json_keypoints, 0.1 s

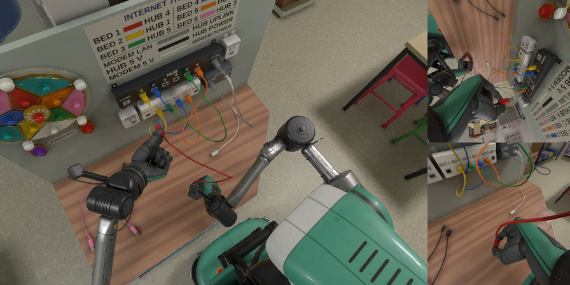R 412 130 157, 32 47 -82, 56 -79 -24, 2, tips 15 34 124, 17 59 125, 7 45 63, -10 43 56, -22 42 51. L 511 169 476, 56 -83 1, 3 3 100, 1, tips 16 -34 124, 16 -57 125, 7 -45 63, -10 -43 55, -22 -42 51. Base. Camera 237 261 1099, 28 -29 -92, -55 -83 9
{"right": {"points": [374.1, 73.7, 255.9, 405.8, 139.2, 159.8, 418.2, 121.5, 154.4], "thumb": [15.1, 34.4, 124.0], "index": [16.6, 58.8, 125.4], "middle": [6.7, 44.6, 62.8], "ring": [-10.0, 42.8, 55.8], "little": [-21.9, 42.0, 51.1]}, "left": {"points": [444.8, 268.5, 475.1, 511.8, 169.0, 487.1, 511.1, 168.3, 465.6], "thumb": [16.1, -34.5, 123.8], "index": [16.2, -56.8, 125.0], "middle": [6.6, -45.1, 62.6], "ring": [-9.8, -43.4, 55.4], "little": [-22.1, -42.1, 50.9]}, "base": [0.0, 0.0, 0.000]}

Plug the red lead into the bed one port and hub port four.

{"right": {"points": [381.9, 52.0, 268.2, 417.9, 126.4, 180.6, 425.9, 110.0, 172.3], "thumb": [19.0, 62.7, 111.0], "index": [21.3, 30.9, 111.4], "middle": [6.7, 44.2, 63.0], "ring": [-10.0, 43.2, 55.5], "little": [-21.5, 42.1, 51.2]}, "left": {"points": [476.4, 261.5, 418.7, 543.2, 161.9, 429.6, 542.4, 161.2, 409.3], "thumb": [18.1, -53.5, 116.3], "index": [19.2, -38.3, 117.0], "middle": [6.6, -45.1, 62.5], "ring": [-9.9, -43.7, 55.3], "little": [-21.8, -42.1, 51.0]}}
